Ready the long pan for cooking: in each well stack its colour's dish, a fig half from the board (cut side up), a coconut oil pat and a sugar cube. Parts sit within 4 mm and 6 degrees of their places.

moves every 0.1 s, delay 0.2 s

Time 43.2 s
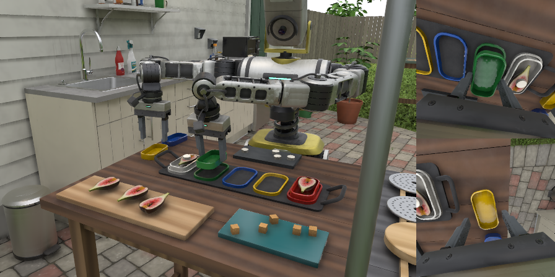C519 R461592511500600500406500534070e450540582 L509593472510598518412500547058e576544464

R500519501 L500512500
R500514500 L500510500
R500509500 L500507500
R499504500 L500503500
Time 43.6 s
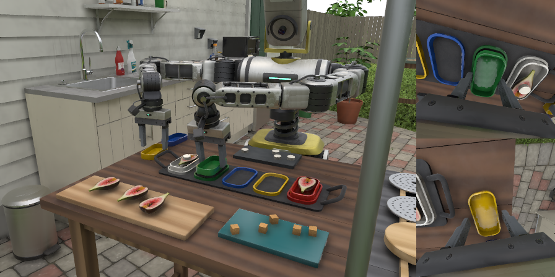C519 R461600511500600500406500534070e450541582 L509598472510598518412500547058e576545464

R500501500500500500484 L500501500500500500510
R500500500 L500500500500500500509
hold
hold
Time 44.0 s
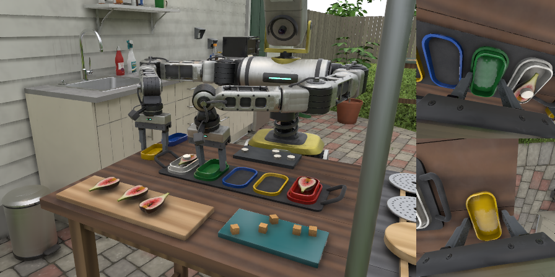C519 R461601511500600500406500534057e450541582 L509599472510598518412500548067e576546464

R500500500
R500500500500500500496
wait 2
R500495500 L500494500
R502488499 L501488498
R508480494 L502480492498502501500
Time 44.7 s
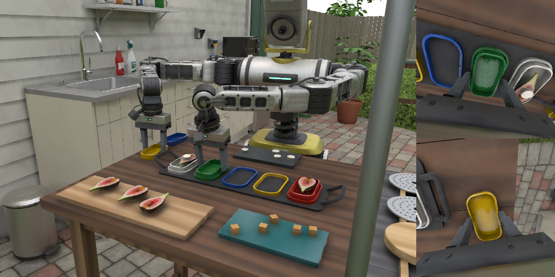C519 R461600511500600500406500534057e450541582 L509598472510598518412500547067e576545464

R517475488500501500500 L502475484496505503500
R530472480 L504476472493508505500
R540471472500502500500 L505479462490511506460
R547475467e501482447 L506486455489514508500
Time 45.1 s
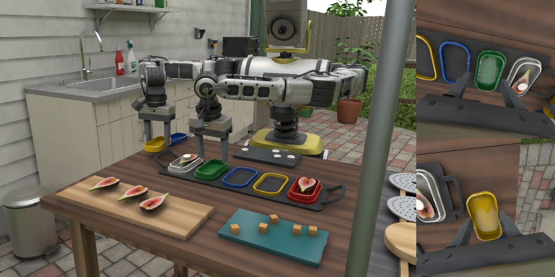C519 R471588504500600500407500536057e448539575 L511587462506599509417500555067e579540462

R551482465500502499500e506480443 L506493452489515509500
R552490464500503499500 L506498450489514510500
R552496464500503500500 L506500451489514511500
R552499464500502500500 L505500452489515511500
